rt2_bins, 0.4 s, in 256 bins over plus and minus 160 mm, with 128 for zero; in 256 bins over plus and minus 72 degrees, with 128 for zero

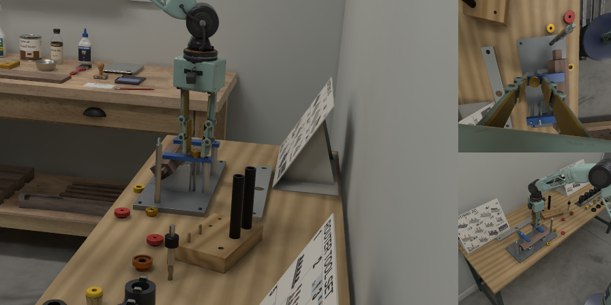R 823 -165 997, 0 0 -100, -79 62 0, 41. Camera 386 -1909 1558, 28 91 -30, 96 -27 6

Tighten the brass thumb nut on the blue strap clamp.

0 128 128 128 127 128 192 195
